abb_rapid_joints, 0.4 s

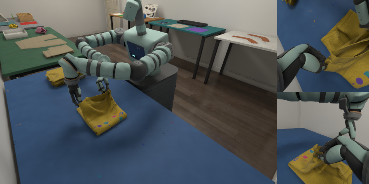R joints 99 31 -82 109 38 -56 136, 485 178 115, 0 68 -74, 93 28 25, 0, tips 14 39 102, 19 49 106, 4 45 105. L joints 97 44 -63 67 119 -112 -2, 638 182 112, 1 58 -82, -20 80 57, 0, tips 11 -37 102, 17 -45 105, 3 -45 104. Torso joints 150. Base. Camera 780 802 582, -52 -63 -57, -77 64 0
T_ROB_R: MoveAbsJ [99.5,31.3,-81.6,108.8,38.0,-55.6,135.7], vmax, fine, tool0;
T_ROB_R: g_MoveTo 0.0;
T_ROB_R: Set_thumb [13.9,38.5,102.3];
T_ROB_R: Set_index [19.0,48.8,105.6];
T_ROB_R: Set_middle [3.8,45.2,104.6];
T_ROB_L: MoveAbsJ [97.0,44.4,-62.6,66.5,119.4,-112.4,-2.0], vmax, fine, tool0;
T_ROB_L: g_MoveTo 0.0;
T_ROB_L: Set_thumb [11.1,-36.9,102.2];
T_ROB_L: Set_index [17.1,-45.4,104.8];
T_ROB_L: Set_middle [2.9,-44.7,104.2];
Set_torso [149.9];
Set_base [0.0,0.0,0.0];

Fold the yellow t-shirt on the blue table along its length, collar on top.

T_ROB_R: MoveAbsJ [106.8,29.8,-82.3,106.5,47.0,-56.6,134.1], vmax, fine, tool0;
T_ROB_R: Set_thumb [16.1,61.7,89.1];
T_ROB_R: Set_index [16.8,28.6,96.1];
T_ROB_R: Set_middle [4.2,36.1,99.5];
T_ROB_L: MoveAbsJ [98.0,47.4,-60.4,66.4,123.8,-113.7,-3.1], vmax, fine, tool0;
T_ROB_L: Set_thumb [15.9,-60.3,89.2];
T_ROB_L: Set_index [16.5,-27.0,95.4];
T_ROB_L: Set_middle [4.4,-36.7,99.9];
